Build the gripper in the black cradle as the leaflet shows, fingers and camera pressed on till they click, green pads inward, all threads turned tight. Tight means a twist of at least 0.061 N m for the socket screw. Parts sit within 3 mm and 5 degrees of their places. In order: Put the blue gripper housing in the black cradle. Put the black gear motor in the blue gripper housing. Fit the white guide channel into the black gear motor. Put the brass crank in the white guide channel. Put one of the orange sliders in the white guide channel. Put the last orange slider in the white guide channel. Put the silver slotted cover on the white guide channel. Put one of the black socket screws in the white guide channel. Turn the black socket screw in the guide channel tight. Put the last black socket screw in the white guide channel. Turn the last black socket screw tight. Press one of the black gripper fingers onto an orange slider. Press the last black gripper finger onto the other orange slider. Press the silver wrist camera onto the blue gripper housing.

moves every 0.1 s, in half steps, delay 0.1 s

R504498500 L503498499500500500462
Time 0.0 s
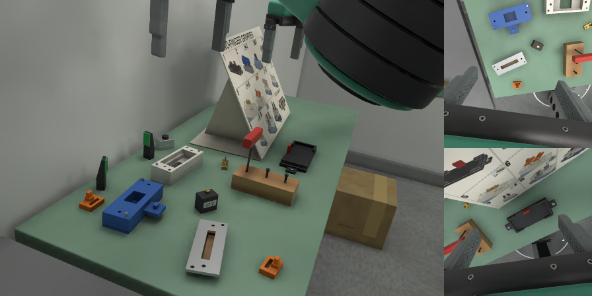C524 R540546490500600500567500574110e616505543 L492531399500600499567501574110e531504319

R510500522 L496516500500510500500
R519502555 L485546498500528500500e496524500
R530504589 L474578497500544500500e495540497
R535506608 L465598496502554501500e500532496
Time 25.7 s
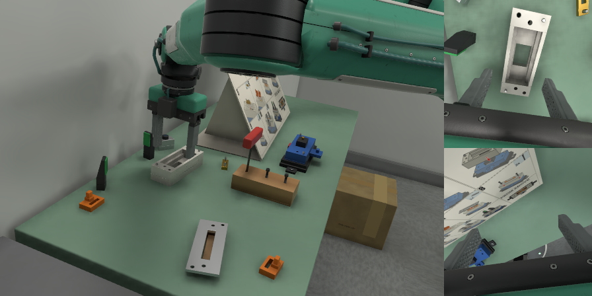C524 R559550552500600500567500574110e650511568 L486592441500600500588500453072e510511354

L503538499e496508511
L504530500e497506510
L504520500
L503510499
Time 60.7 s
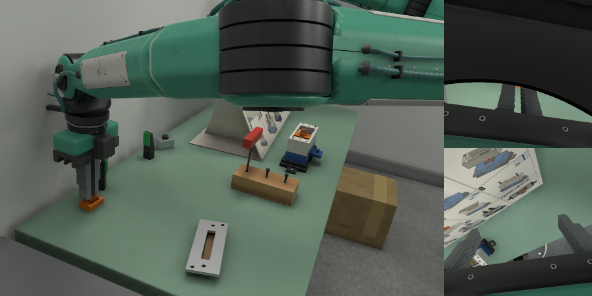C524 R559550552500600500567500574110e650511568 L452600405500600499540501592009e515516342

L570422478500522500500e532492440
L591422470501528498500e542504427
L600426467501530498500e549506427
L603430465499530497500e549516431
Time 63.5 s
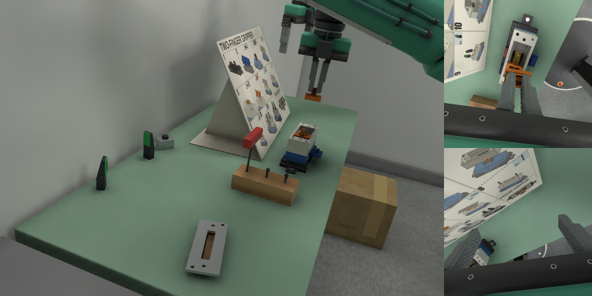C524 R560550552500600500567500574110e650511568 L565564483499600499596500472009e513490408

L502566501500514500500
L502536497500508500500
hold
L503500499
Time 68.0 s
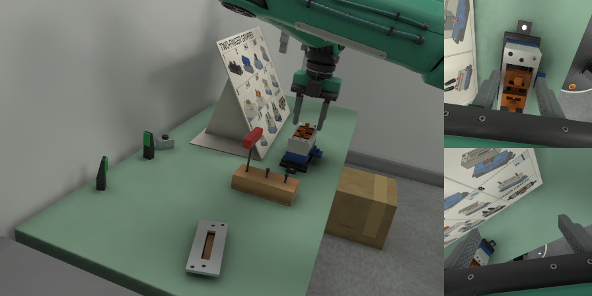C524 R559550552500600500567500574110e650511568 L565585485500600500592500461061e512502414

hold
L502488497
L498468492500498500500
L489448475
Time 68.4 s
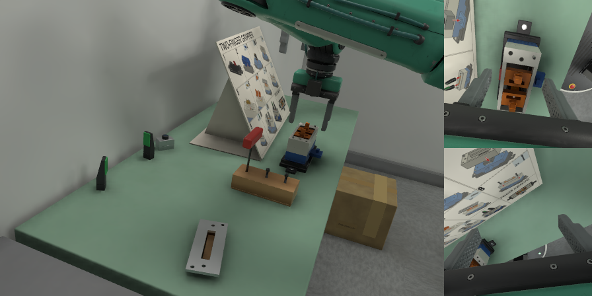C524 R559550552500600500567500574110e650511568 L565584484500600500592500461072e512501414

L473440443500496500500
L458440413500494500500e484472392
L448446398500492500500e485480369
L445452392500492500500e493488360
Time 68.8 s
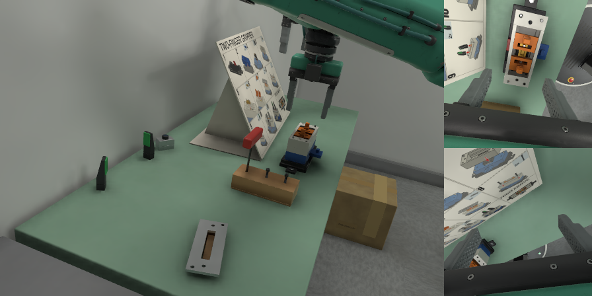C524 R559550552500600500567500574110e650511568 L558572472500600500593500464072e510496399

L445456392498492499500
L446456393498494499500
L444456394498494499500
L443464391500492500500
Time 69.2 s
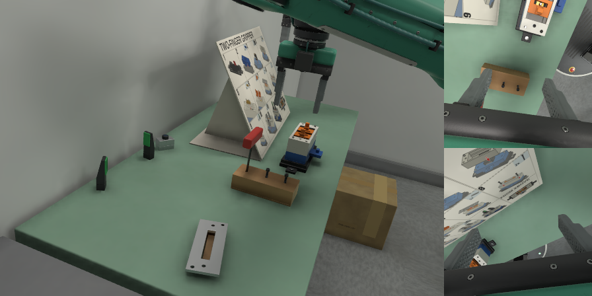C524 R559550552500600500567500574110e650511568 L546563449500600500595500469072e510495368

L444480389500492500500e541538362
L444500389497494501500e546548372
L443522391497494501500e553562380
L444544396497492501500e558568388
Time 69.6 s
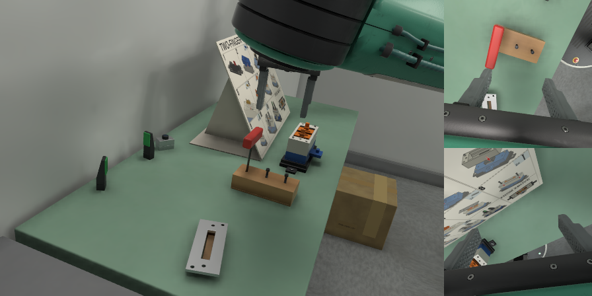C524 R559550552500600500567500574110e650511568 L534560427500600500597500474072e518504338

L447562400500492500500e566568397
L452570403499492502500
L452572403497492501500
L453570406497494501500
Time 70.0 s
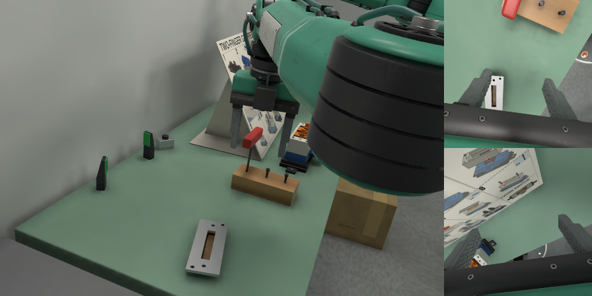C524 R559550552500600500567500574110e650511568 L523573406500600501598500480072e532518316

L450570407499494502500
L452570408499492502500e566532450
L456566412499492502500e556528463
L462558422499494502500e547522471
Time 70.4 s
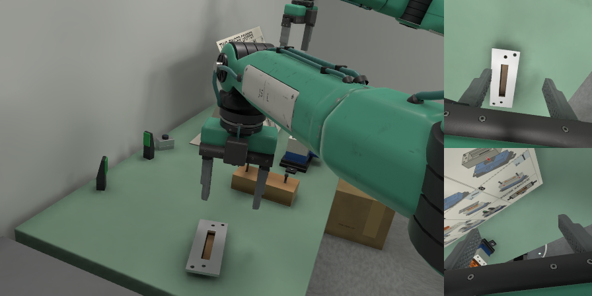C524 R559550552500600500567500574110e650511568 L513588387500600500599500485072e548527302

L470544439499496502500
L478530457499496502500
L491514479
hold
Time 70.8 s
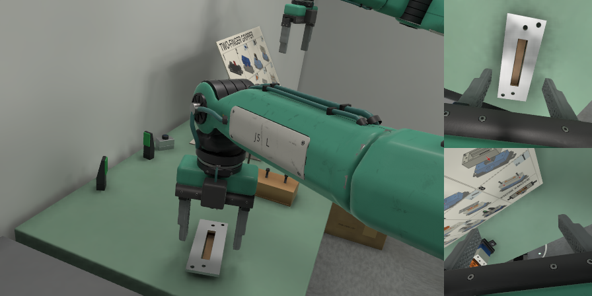C524 R559550552500600500567500574110e650511568 L507597375500600500599500488072e556530298

hold
hold
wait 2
L502496504
hold
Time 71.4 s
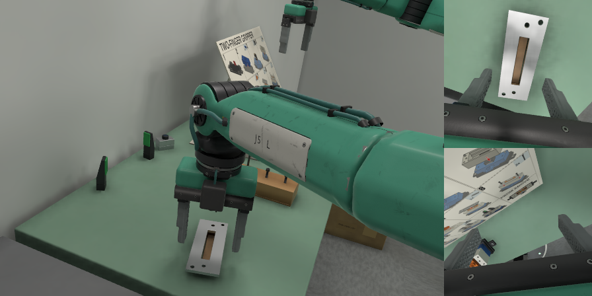C524 R559550552500600500567500574110e650511568 L507597375500600500599500488072e556530297

hold
hold
L503510499
L501522498
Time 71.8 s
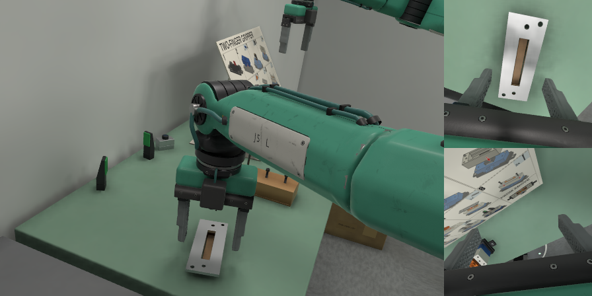C524 R559550552500600500567500574110e650511568 L507597376500600500599500488072e556530297

L500524500
L500516500
L503508499
hold
